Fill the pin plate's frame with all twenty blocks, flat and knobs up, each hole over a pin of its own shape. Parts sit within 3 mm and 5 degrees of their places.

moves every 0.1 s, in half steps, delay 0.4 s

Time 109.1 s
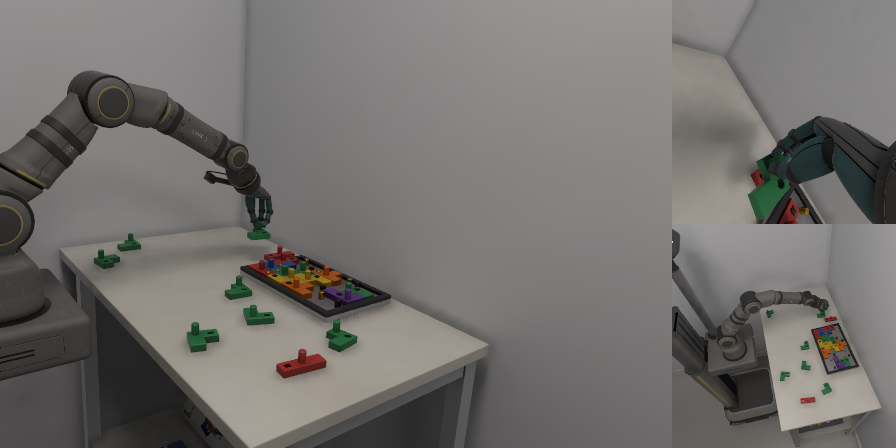C515 R462586567505600505553493585006t513531605i520549606m505550605e401514484

R515512495501500499500
R504506498
hold
hold
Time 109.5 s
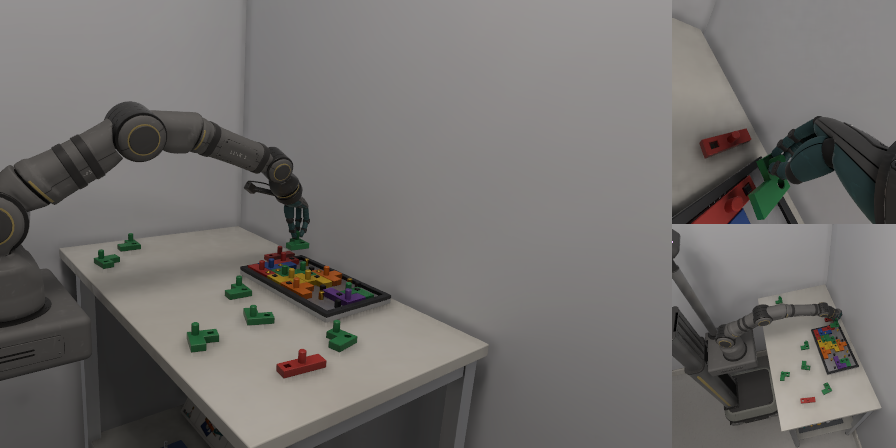C515 R483589560504600506548493587006t512531605i520549606m505550605e415527482

hold
hold
hold
hold
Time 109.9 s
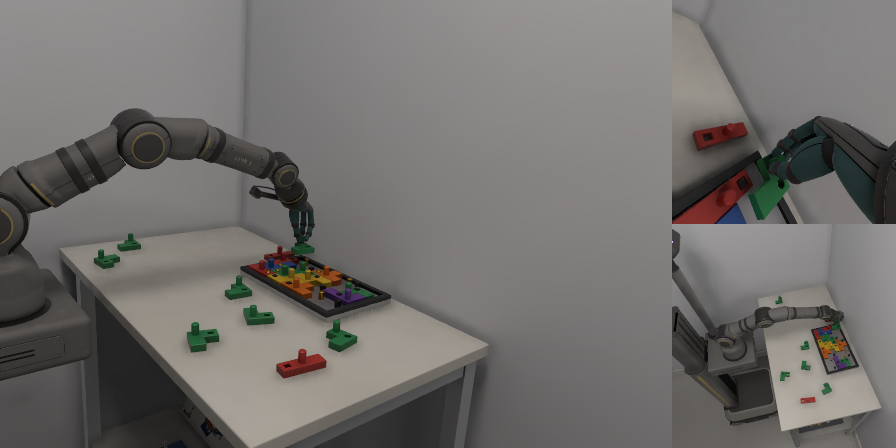C515 R485591559504600506548493587006t512531605i520549606m505550605e416529481

R499498499
hold
R500498500
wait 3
R497508497499490499500
R496516499498484496500t499506498
R497522497498484496500
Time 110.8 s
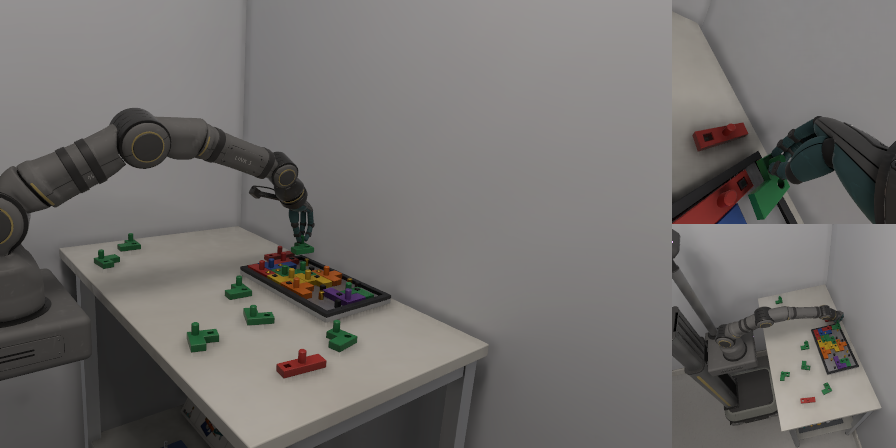C515 R485591560505600506548492587006t512531605i520549606m505550605e416528482

R499522499499492499500
R499520499
R500518500
R501516499
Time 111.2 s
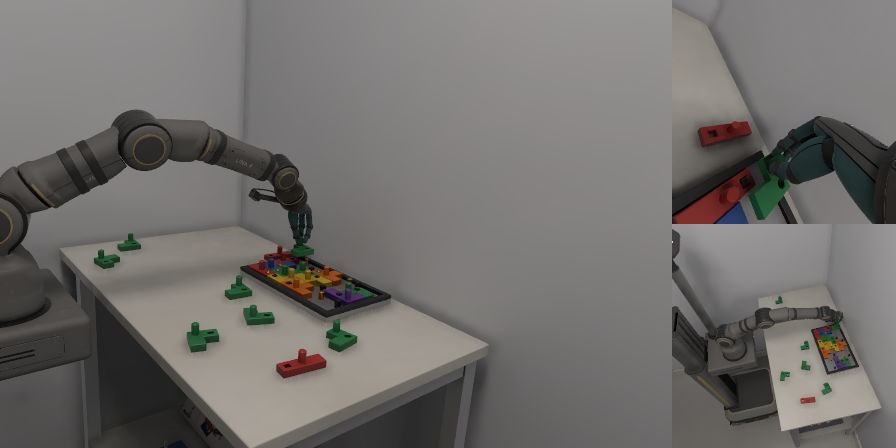C515 R485593559506600506543493590006t512531605i520549606m505550605e417529481

R503516497
R501518496
R500518497
R500512500
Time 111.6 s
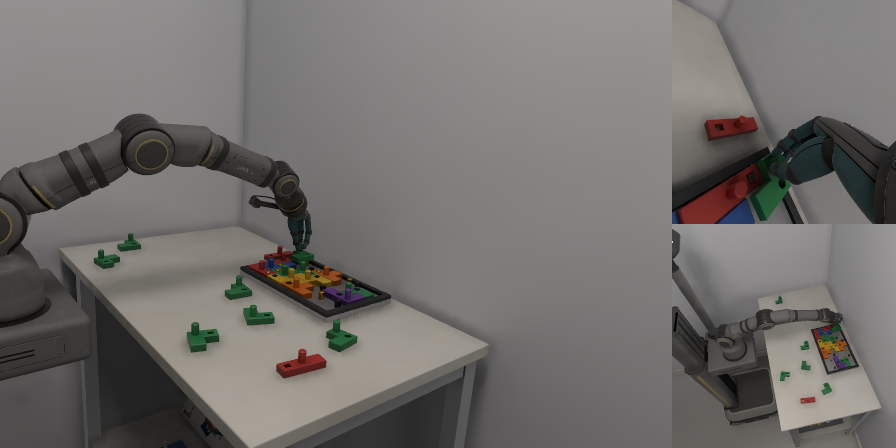C515 R485596559506600505541493591006t512531605i520549606m505550605e418531481

R500506500
hold
hold
R501498499t501505499m500498499
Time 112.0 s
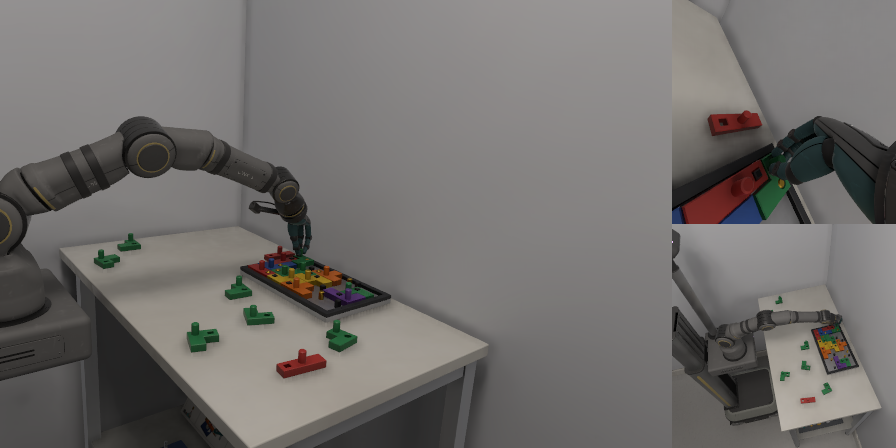C515 R485599559505600505541493591006t512531605i520549606m505550605e418532481

R501496499t500502500i500499500m500499500
Rt500499500i500501500m500501500
Rt500499500i500502500
Rt500498500i500502500m500502500
Rt500498500i500503500m500503500
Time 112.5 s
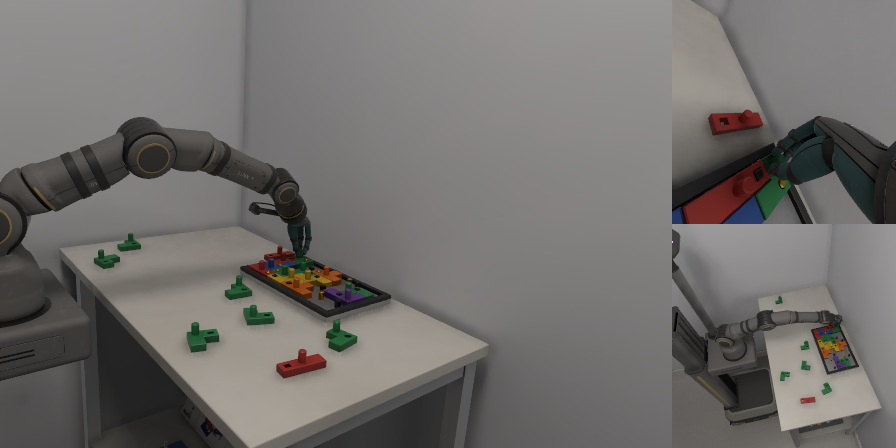C515 R485600559506600505541493591006t512531605i520549605m505550605e419532481

Rt500496500i500504500m500504500
Rm500502500
hold
R500490500t501497500i500502500m500501500
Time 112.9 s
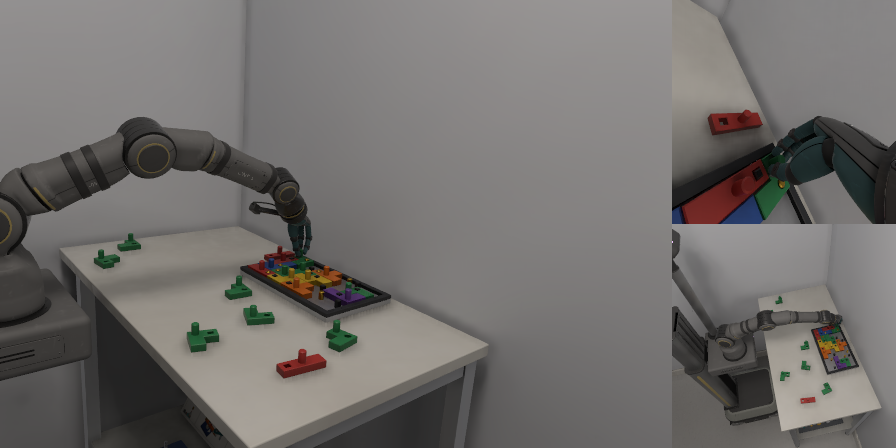C515 R485599559506600505541493591010t512529605i520551606m505552605e419532481

R500470500t501496500i500503500m500502500
R490452508503494500500
R472454525508482500500
R450470546514468499500m500501500
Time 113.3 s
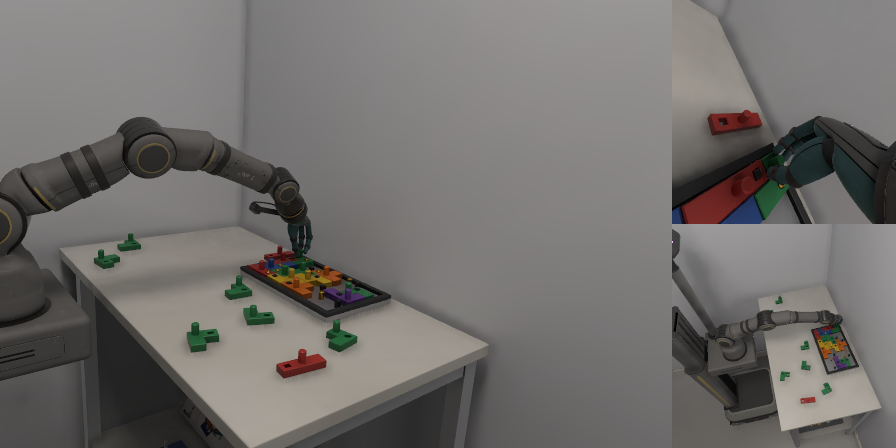C515 R485599559506600505541493591017t511525605i520554606m505555605e419532481

R434500564520458499500
R432522566520458499500
R453530546514468499500
R474526525508482500500
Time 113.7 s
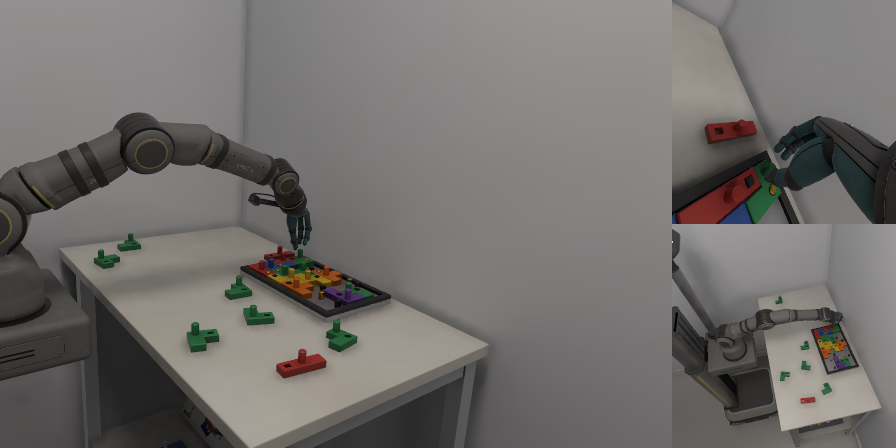C515 R482593562505600508536490593023t512521605i520557606m505557605e418530480

hold
R496506502
hold
hold
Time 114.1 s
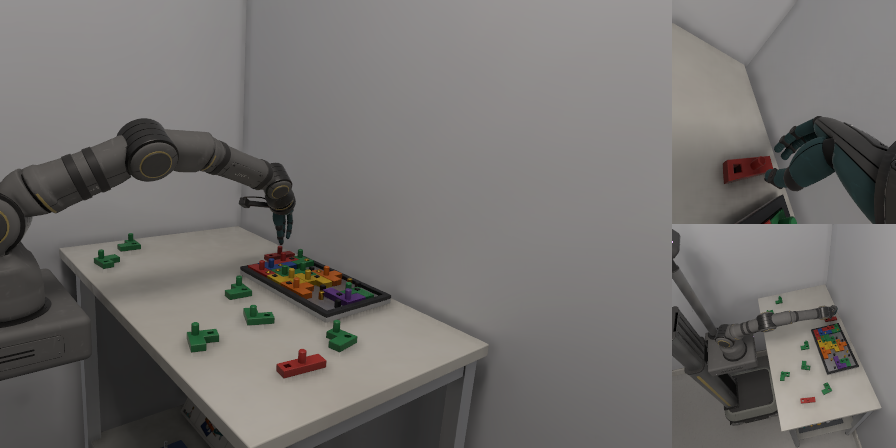C515 R472595571503598518516482597023t512521605i520557606m505557605e420534479

hold
R501514499t500507500i500494500m500495500
R503530497
R503534497501500501500t500507500i500494500m500494500
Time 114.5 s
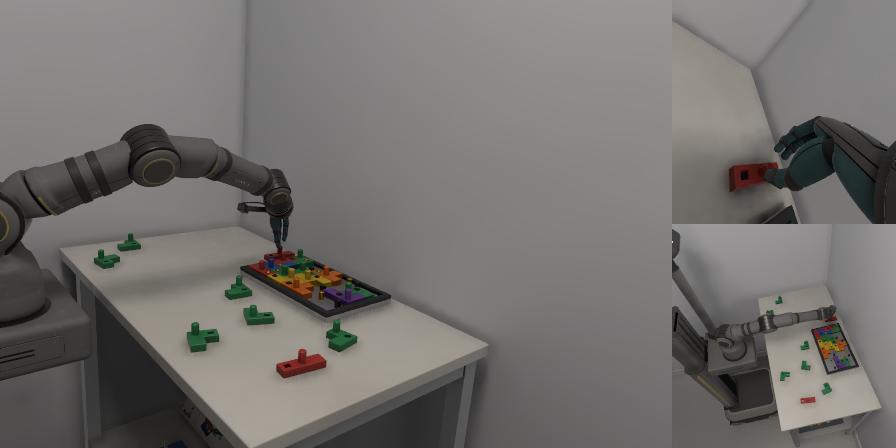C515 R471597572503598520513480597023t512521605i520557606m505557605e421535479

R501526499t500507500i500493500m500494500
R500514500t500506500i500494500m500494500
Rt500503499i500493499m500494499
Rt501506498i499497499m500498499
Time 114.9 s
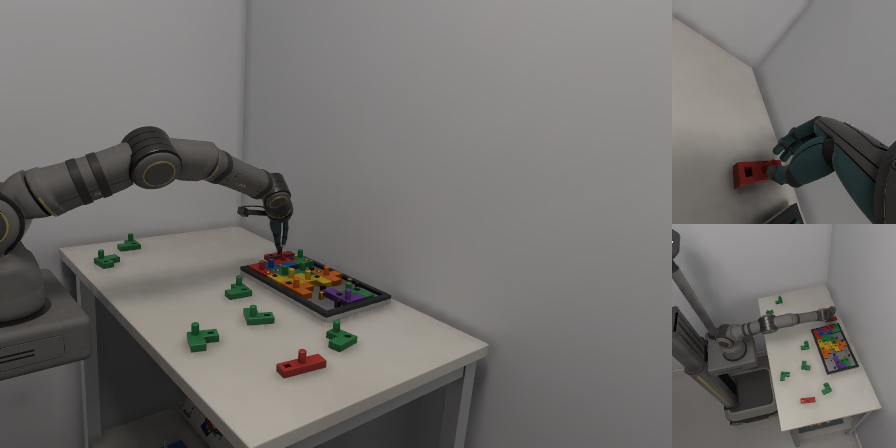C515 R471600572503598520513480597014t512527605i520553606m505553606e421536479

Rt501509497i499496498m500497498
Ri499497498m500498498
hold
hold
hold
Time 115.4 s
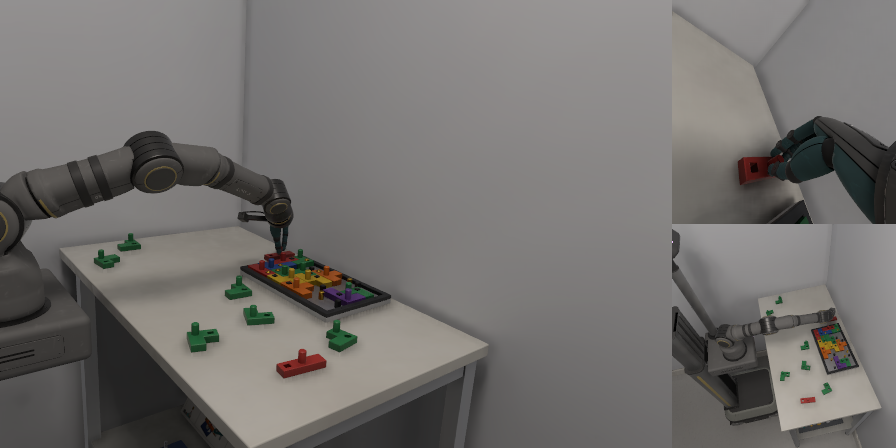C515 R471602572502598520513480597006t512530605i520548606m505549606e422538479

R500466500
R501432499
R505410494500506500500
R515416484500514500500
R540438456499534501500
R567462426497554500500
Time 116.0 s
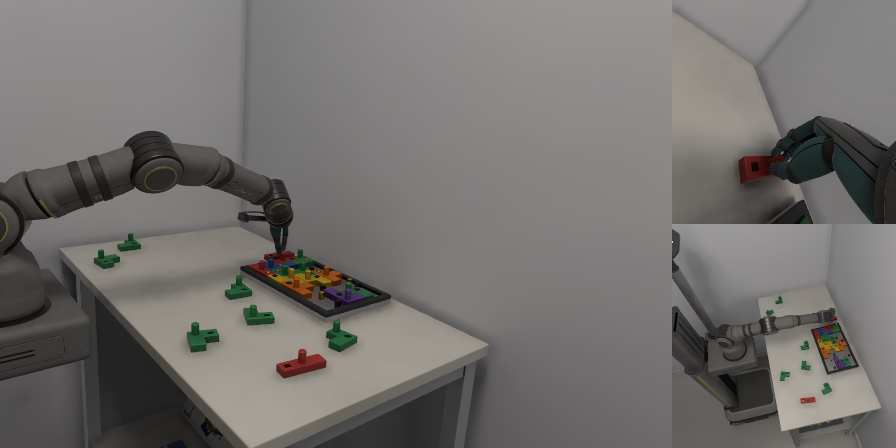C515 R471602572502598520513480597006t512531605i521549605m505550605e422538479

R587480401497574500500
R598492389497584500500
R603498383497590500500
R607498381499590501500
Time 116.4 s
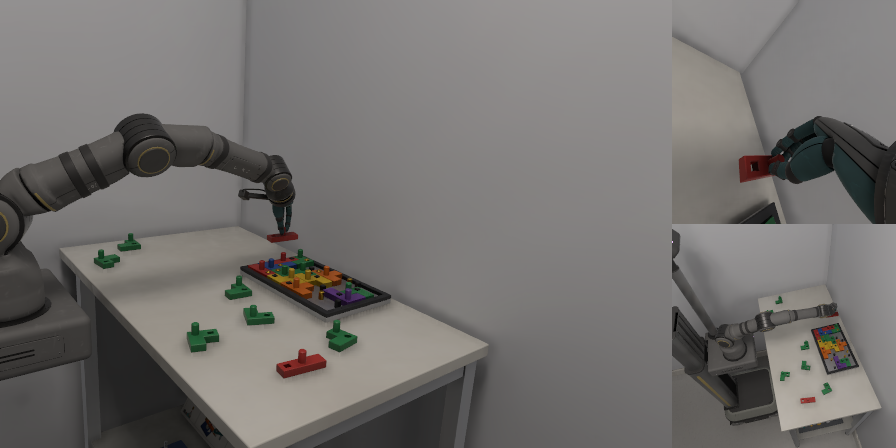C515 R474588570504598520521480596006t512531605i521549605m505550605e419530478

R607498381499590501500
R609496380497590500500
R608498384497590500500
R604500389497588500500
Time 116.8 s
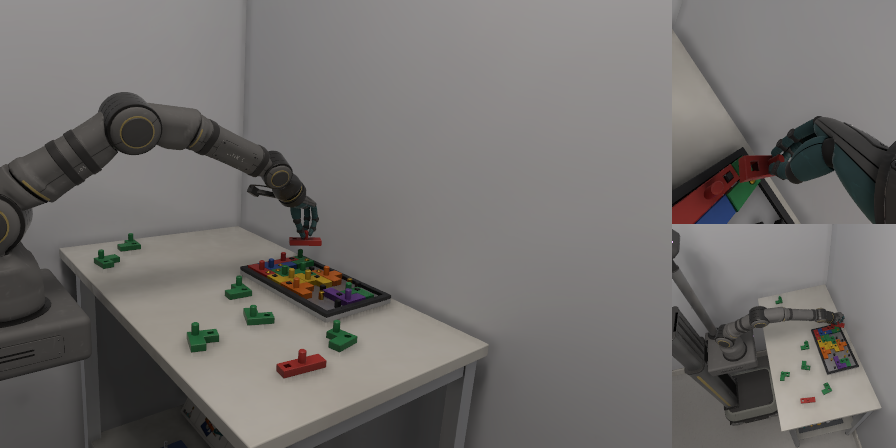C515 R490586552511598514561482577006t512531605i521549605m505550605e413521476

R590510404499578499500
R573520423497562497500
R546526452497540497500t502507498m500496499
R524524476497522500500
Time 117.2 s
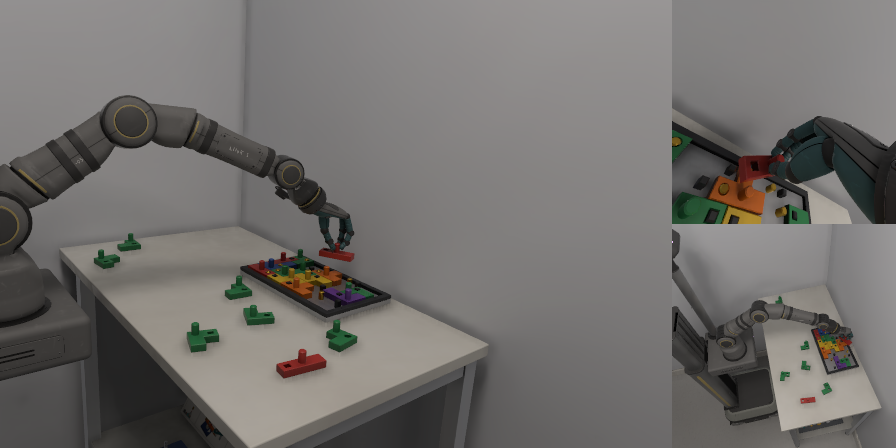C515 R509586531514599507592484535006t512531605i521549605m505550605e410523484

R509516490
hold
hold
hold
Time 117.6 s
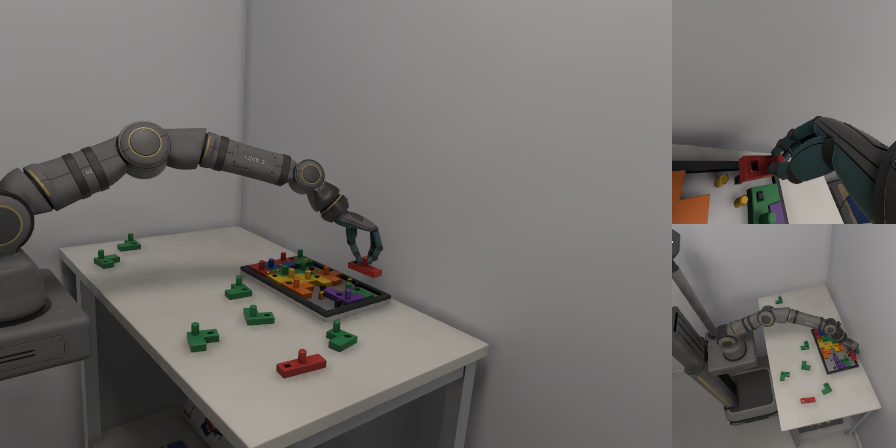C515 R522589517516599500599484497006t512531605i521549605m505550605e415536489

hold
R500504500497494500500
R499508499494488500500
R500510497493484502500
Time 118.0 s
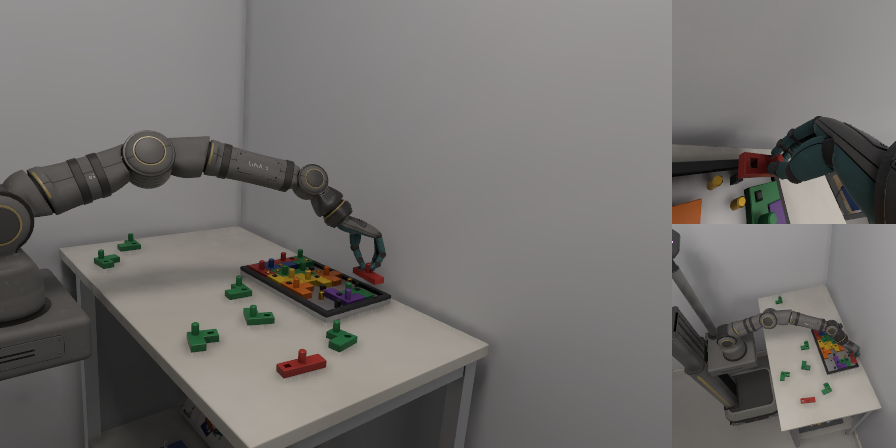C515 R524591516516599499599484494006t514530605i521549606m506549605e417539489

R500510497494484503500
R500512497494488503500
R499516499
R500518500
R500518500
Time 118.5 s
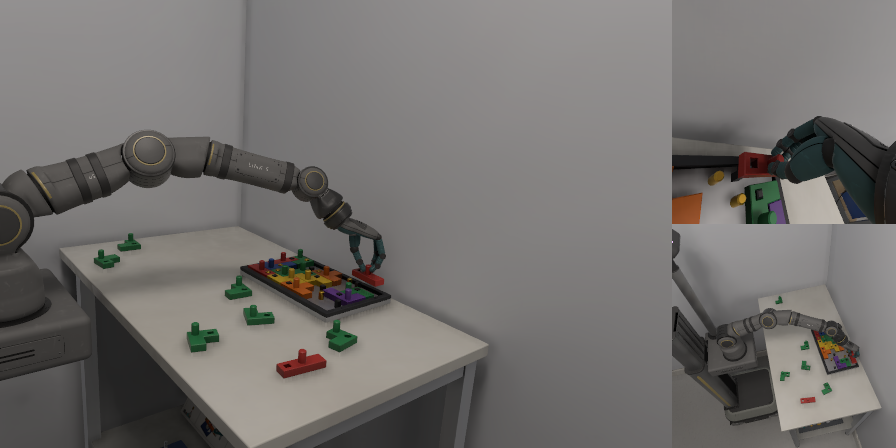C515 R523592516515599497599485499006t514530605i521549606m506549605e417539489

R500518500
R497516500
R499518501
R500518500t500508498
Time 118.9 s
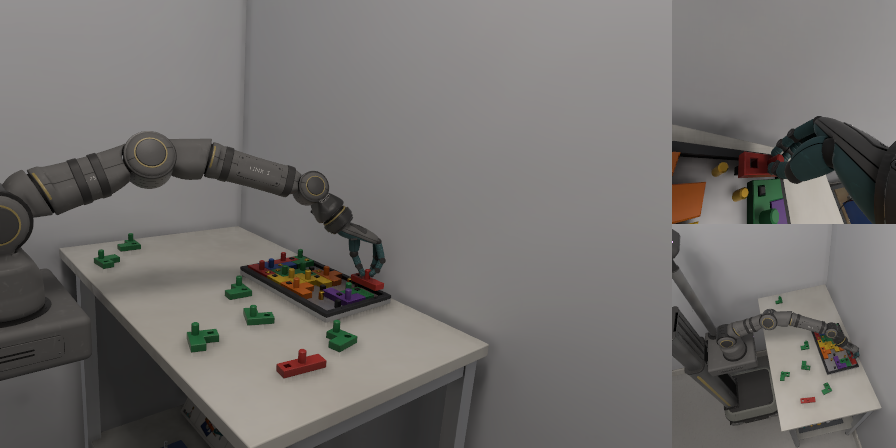C515 R523595515514599495599486505006t514530605i521549606m506549605e418539488

hold
hold
hold
hold
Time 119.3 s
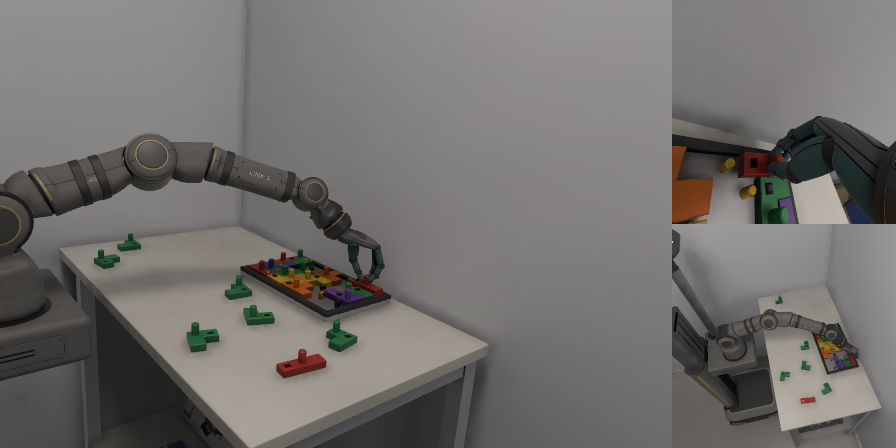C515 R523598516514599495599486505006t514530605i521549606m506549605e418541489

hold
Rt500504498i499498499m500499499
R500498500t500499500i500499500m500499500
Ri500501500m500501500
Rt500498500i500502500m500502500
Rt500498500i500503500m500503500
Rt500497500i500503500m500503500
Rt500495500i500504500m500505500
Ri499502500m500502500
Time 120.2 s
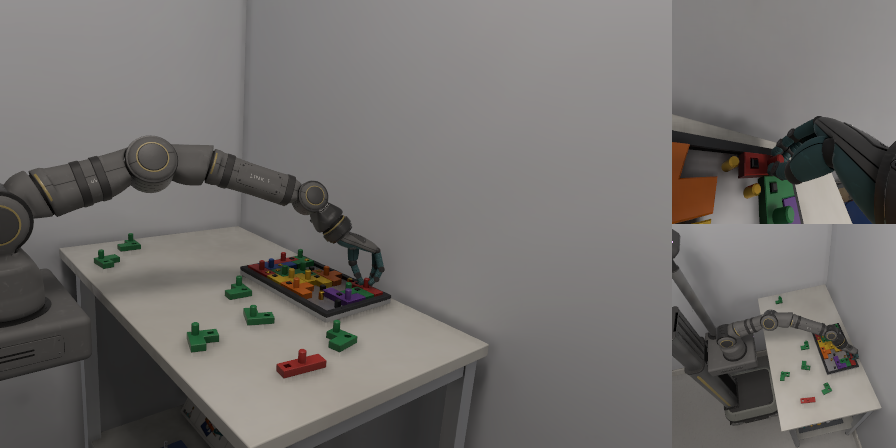C515 R523599516514599495599486505009t513529605i521550606m506550606e418541489

Rt500498500
R500498497t500501500i500499500m500499500
R500480497t500498500i500503500m500503500
R500456497
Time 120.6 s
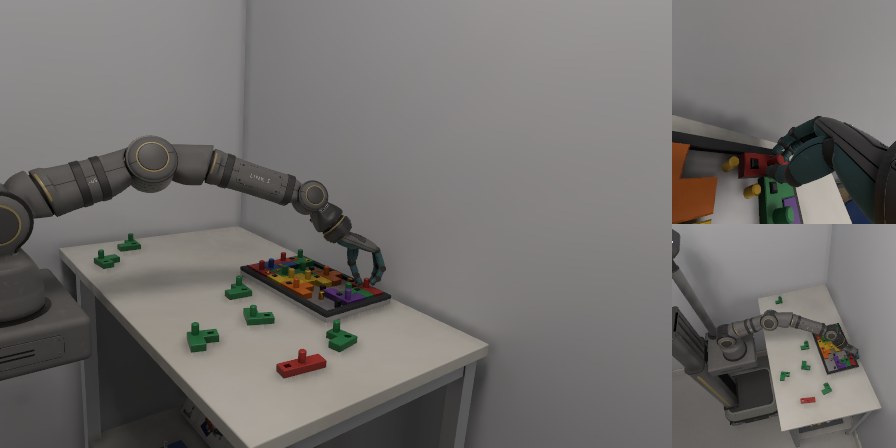C515 R523599516514599495599486505016t513525605i521554606m506554606e418541489

R493444481501506501500
R484450453501516501500
R470468405503530503500
R455482362504542504500
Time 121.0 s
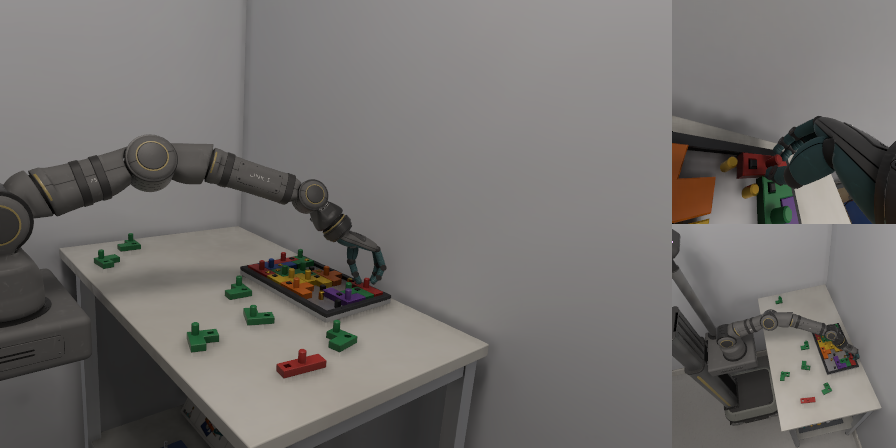C515 R523598515514599495599486505019t513524605i520555606m506555606e418541489

R446494330506552505500
R441502317507556507500
R445516331506552505500
R452532359504544504500
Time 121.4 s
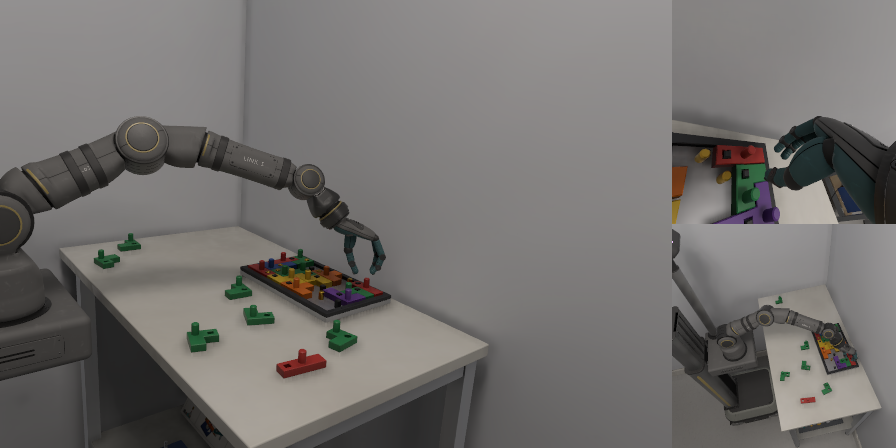C515 R520590506513599495599487494023t513522605i520557606m506557606e414533488

R467538403502532504500
R482536443
R493526475500508503500
hold
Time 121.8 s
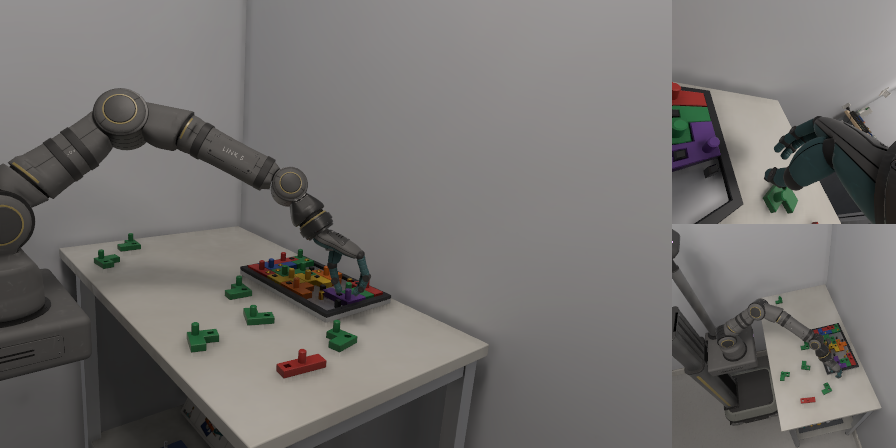C515 R511591476509600496593490464023t513522605i520557606m506557606e408521485

R500504497500502500500
hold
R500500500
hold
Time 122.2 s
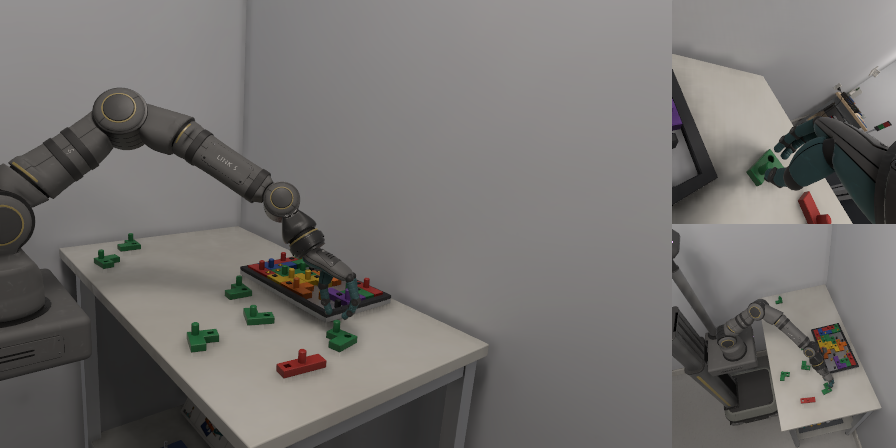C515 R508597466507600497588492454023t513522605i520557606m506557606e408521485

R500504500t500507500i500495500m500495500
R500518500t500508500i500494500m500494500
R501532501t500508499i500494499m500494499
R501534501t500507499i500493499m500494499
R501524501t500506500i500494500m500494500
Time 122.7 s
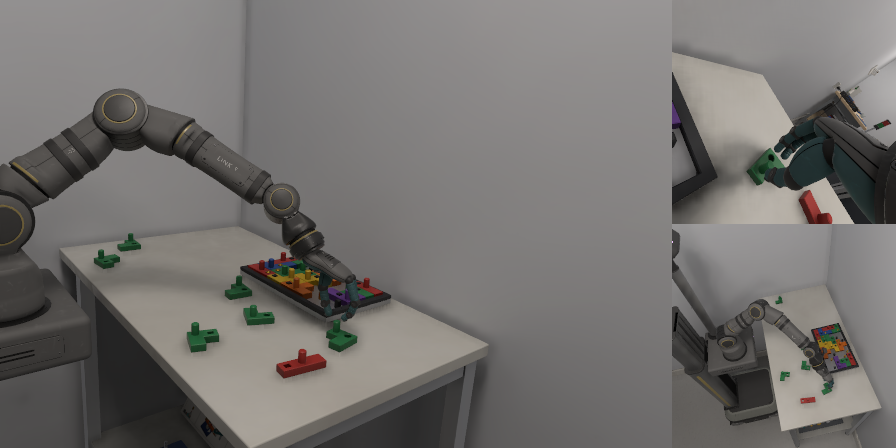C515 R508597466507600496588492453023t513522605i520557606m506557606e408521485

Rt499500500m499500500
Rt500504498i499500499m500499499
Rt501507497i499499499m500498498
R500504500
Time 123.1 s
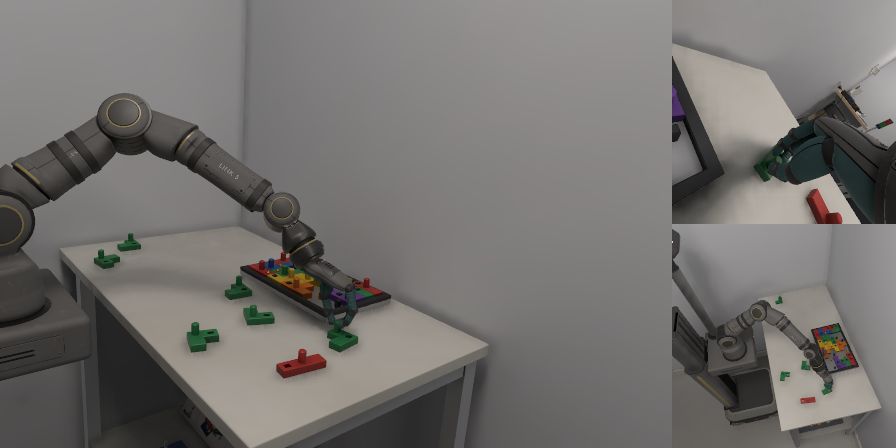C515 R508602466507600496588492453008t513530605i520550605m506551605e409523486

R500502500
Ri499498499
hold
R500500500
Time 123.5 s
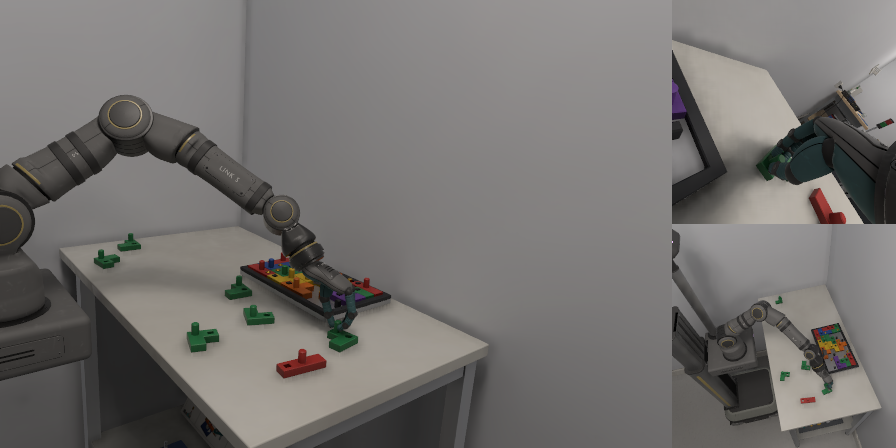C515 R508603467507600496588492453006t513531604i520549605m506550605e410524486

R500478500
R500446500
R500424503500496500500
R496420507500488500500t500503499
R490438523500468500500
R481460545500442500500
R473480565499420501500
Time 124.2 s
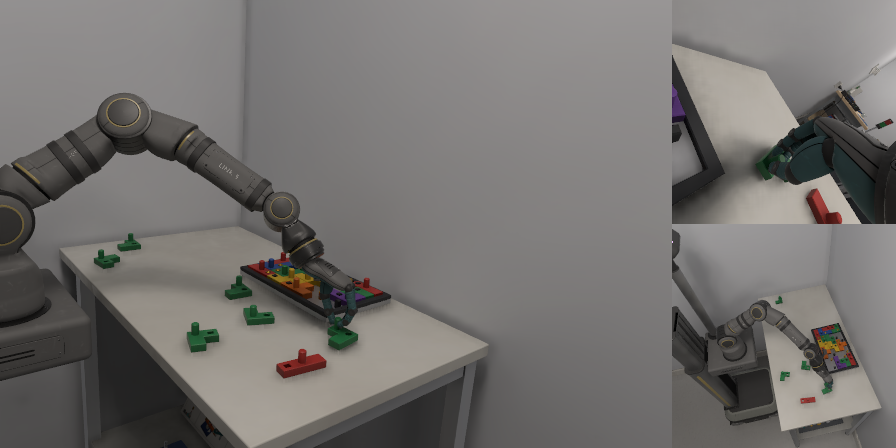C515 R508600467507600496588492453007t513531604i520550605m506551605e409523485

R471490574499408501500t500504499
R471494576500406500500t500505498
R473494578501406499500t500506498
R473494578501406499500
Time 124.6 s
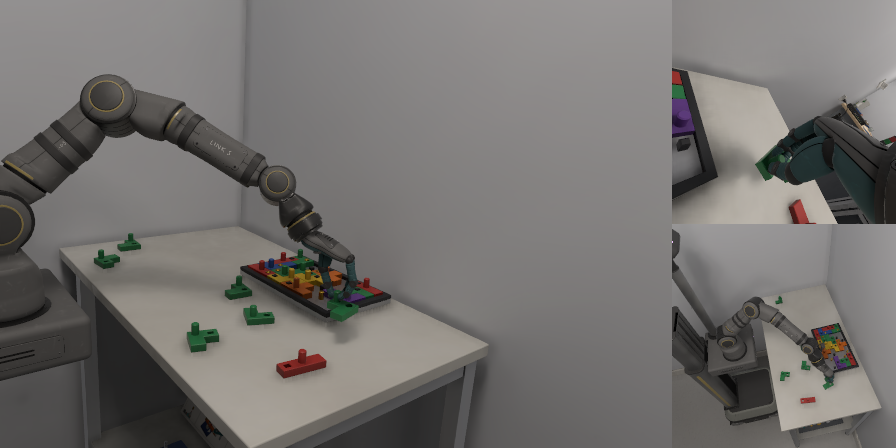C515 R506589470507600498594492468007t513531604i520550605m506551605e404514480

R471496579503402500500
R474502573503408500500t500505499
R478510563503422500500
R485514546503444500500
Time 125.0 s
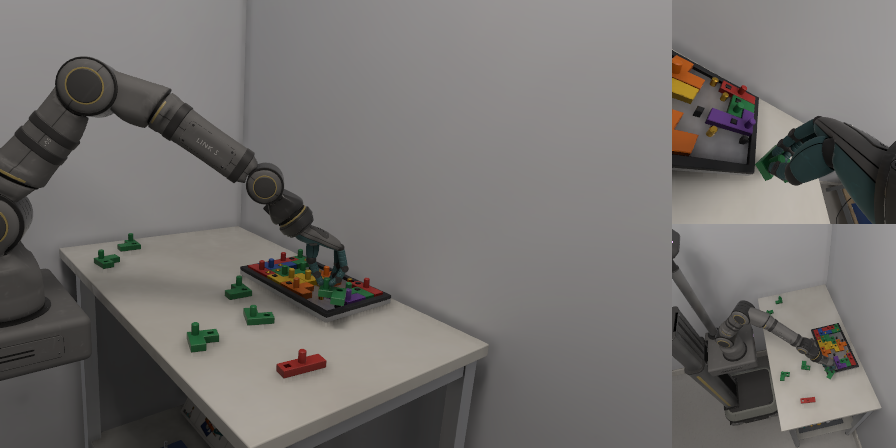C515 R501588483507600500597493521007t513531604i520550605m506551605e404508463

R491516527503468500500
R498512511t500504498i500498499
Rt500503499
R499502501501498501500
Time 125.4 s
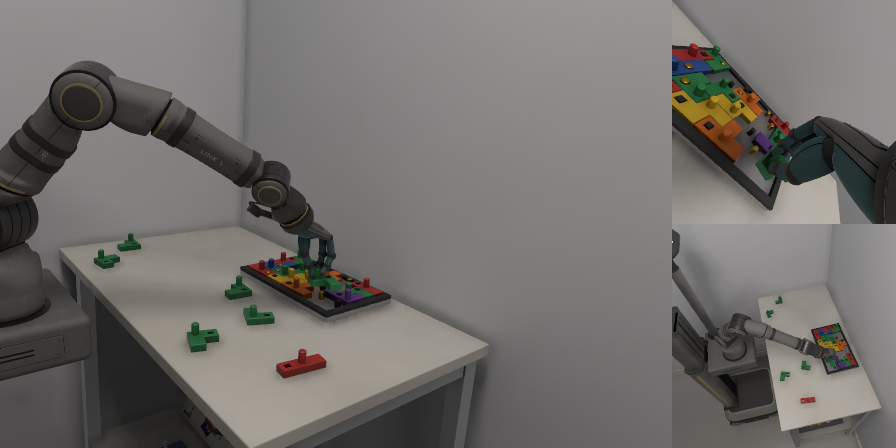C515 R496588495506600503573493568007t513531604i520550605m506551605e409511450

R500500500
Ri500499500m500498499
hold
R500502500499500499500
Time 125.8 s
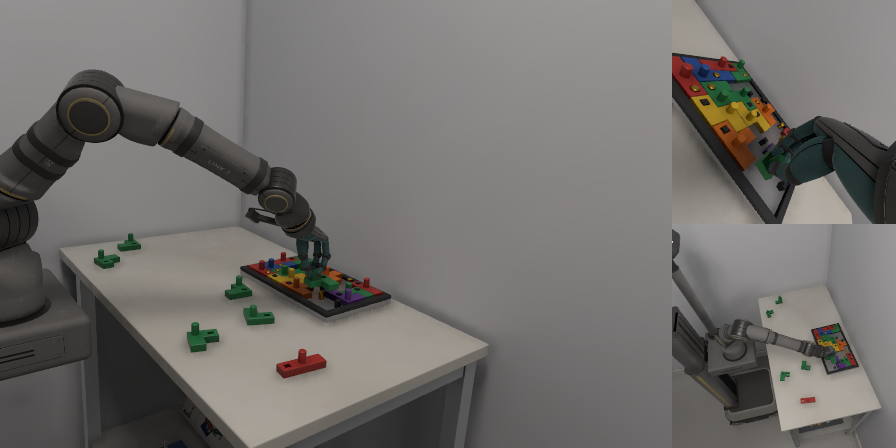C515 R495591499506600505563492577007t513531604i520550605m506551605e412514448

R499506499497498494500
R499510499495496490500
R497512497494496489500
R497512497494496489500t500504499
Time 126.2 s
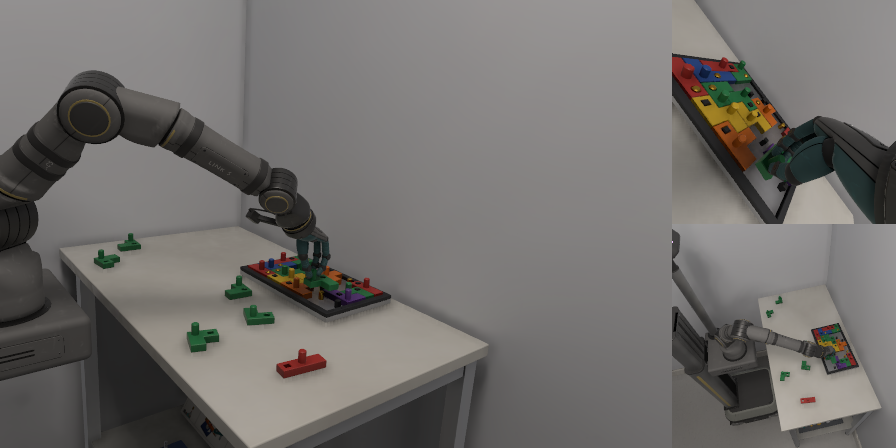C515 R495591499505600506562492578007t513530604i520550605m506551605e412514447

R497516500
R499518501i499498499
R500518500
R500516500
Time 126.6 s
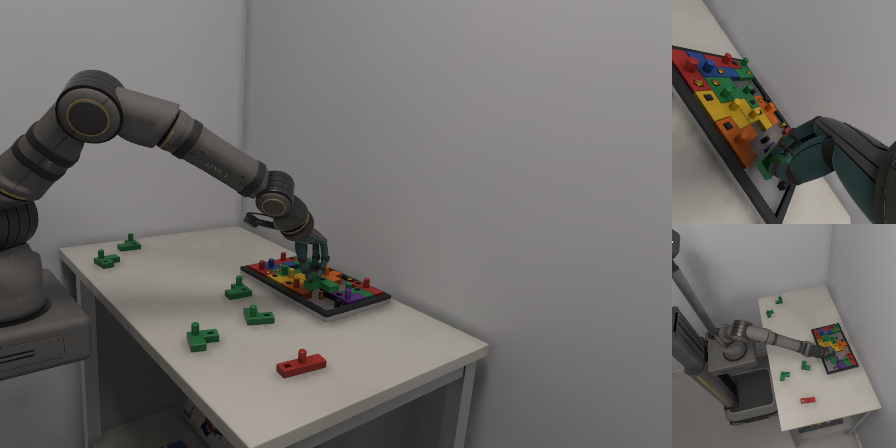C515 R495592499510599503561491579007t513531604i520550605m506551605e412514447

R501516501
R501518501t500503499
R501520501
R500518500
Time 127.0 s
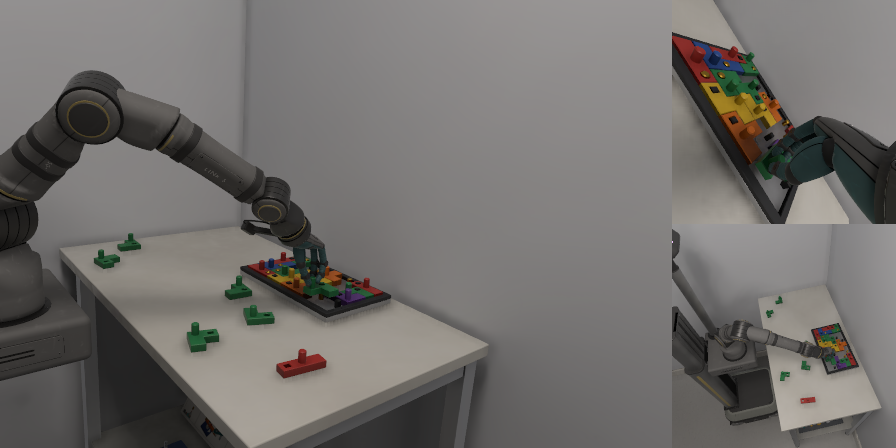C515 R494595498512599502559491580007t513531604i520550605m506551605e412514446

R500512500i500499500
hold
R500502500499500499500
hold
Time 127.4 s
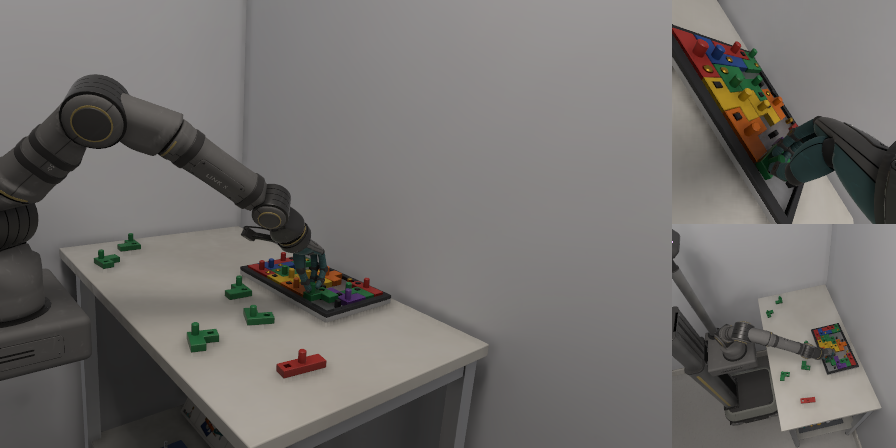C515 R495598499512599502560491580007t513530604i520550605m506551605e413516446

hold
R501498501
Rt500502500i500499500m500499500
Rt500499500i500501500m500501500
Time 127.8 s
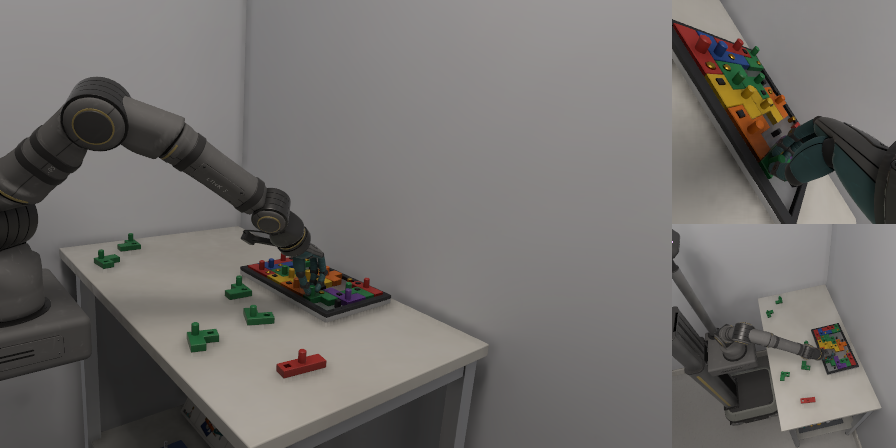C515 R494600499513599502559491580007t513531604i520550605m506551605e414516446

R500498500t500499500
Rt500498500i500502500m500502500
Rt500498500i500503500m500503500
Rt500497500i500503500
Rt500497500i500502500
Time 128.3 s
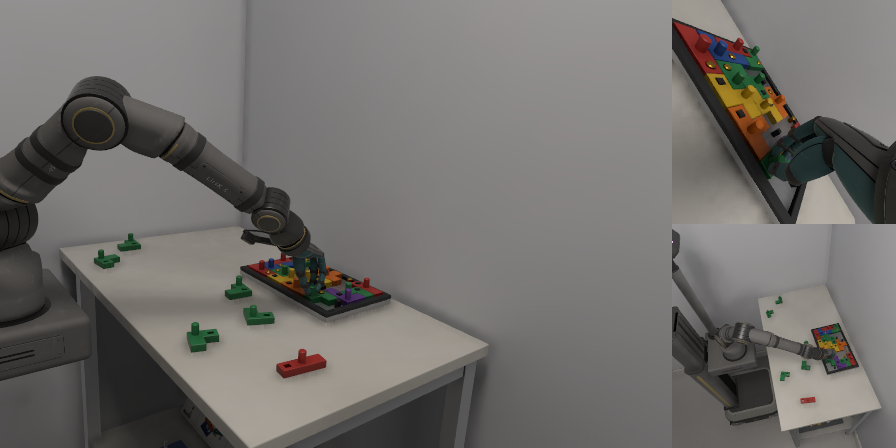C515 R495600499513599501559491580009t513530605i520550605m506551605e414516446

R500484500t500494500i500504500m500503500
R500458500
R491442489500496503500
R475444472499490504500
R445462439496480507500e453466468
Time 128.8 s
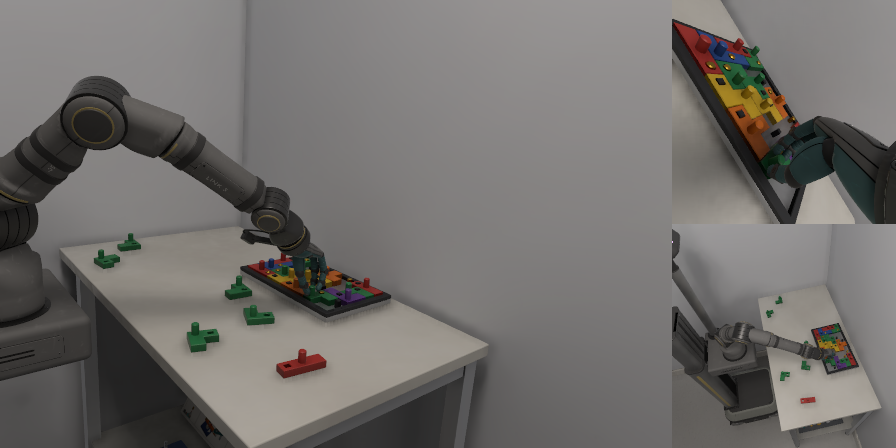C515 R494599499513599501559491580015t513527605i520553605m506554605e414516446

R413480405493468510500
R387492384494460513500
R371498375492456515500
R362502375491456513500
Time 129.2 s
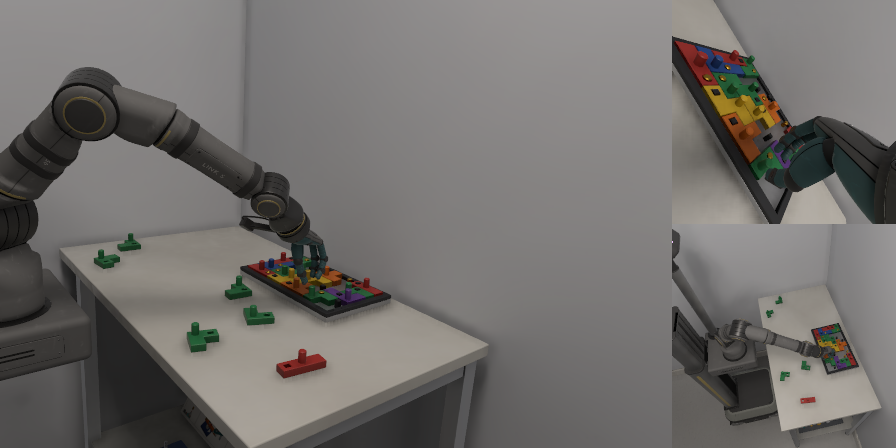C515 R493592497512599501558492581022t512522605i520557605m506557605e410513446

R359506378489456515500
R369516392491460513500
R388530409492468512500
R418538436493476507500
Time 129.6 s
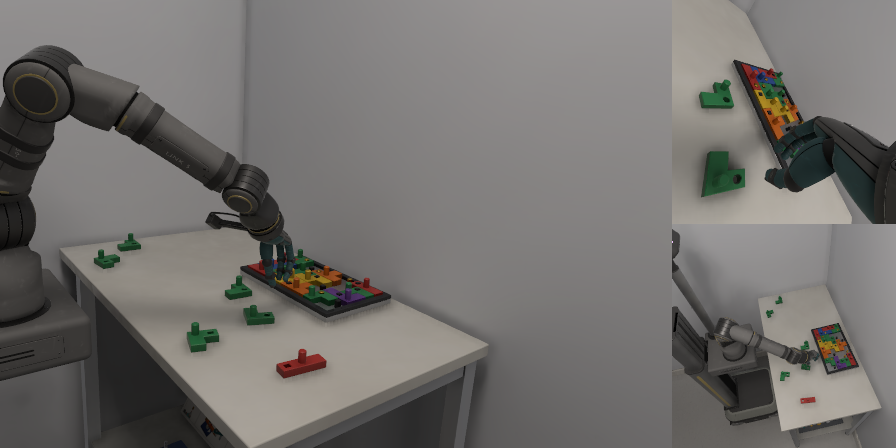C515 R476589479507600499541498591022t512522605i520557605m506557605e398506437

R450540463495486506500
R475530483
hold
R499506499
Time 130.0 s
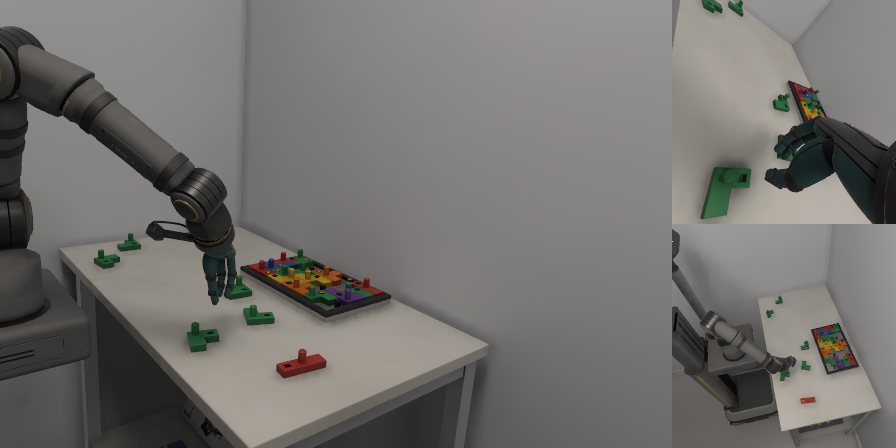C515 R452592458501600494517506598022t512522605i520557605m506557605e385500436

hold
hold
hold
hold
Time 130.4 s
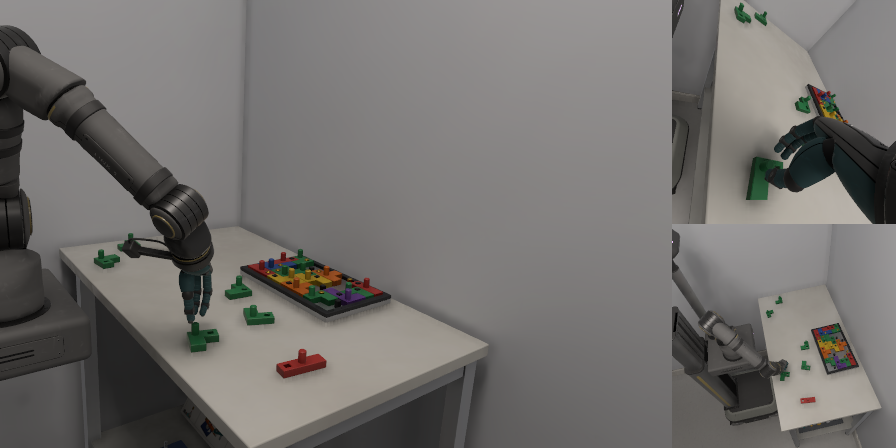C515 R447597454499600492512508599022t512522605i520557605m506557605e385501435

hold
hold
R503500500
hold
hold
R501500501
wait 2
R499516501t500506500i500496500m500495500
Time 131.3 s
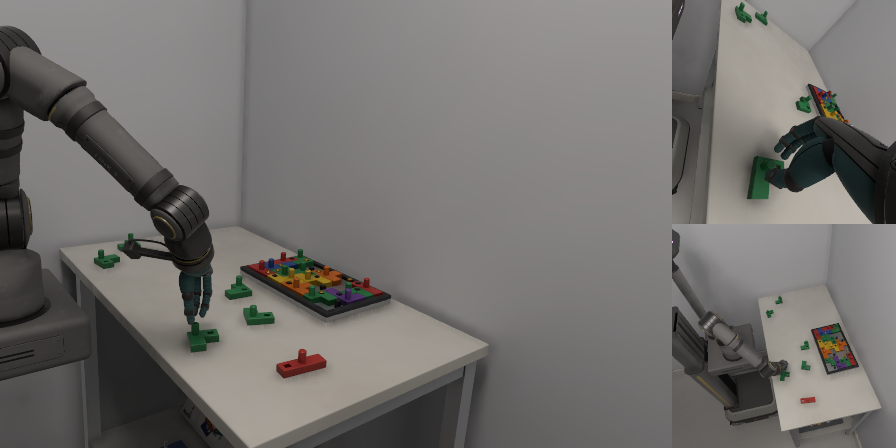C515 R447597454499600492512508599022t512522605i520557605m506557605e386501435

R499530501
R499534501i500496500m500495500
R500526500500498500500t500505500i500496500m500495500
R500516500t500504500i500496500m500495500
Rt500505500i500495500m500495500
R501502501t500499500i500495500m500501500
